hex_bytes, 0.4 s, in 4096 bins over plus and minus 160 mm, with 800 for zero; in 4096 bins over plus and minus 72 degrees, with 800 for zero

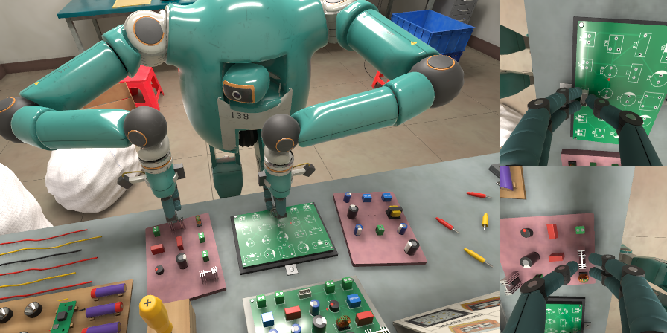R -197 520 429, -2 100 1, -28 -1 96, 14, tips 0 -16 145, 12 15 146, -12 15 146. L 38 555 460, -2 100 7, 20 7 -98, 4, tips 0 11 145, 12 -10 146, -12 -10 147. Base. Camera 594, -3 67 74, 100 4 0

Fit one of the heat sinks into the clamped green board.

80180491D7FA80F800E0D80080080080080080080080080080380782D800800800FFF800800800800800800800800800800800800
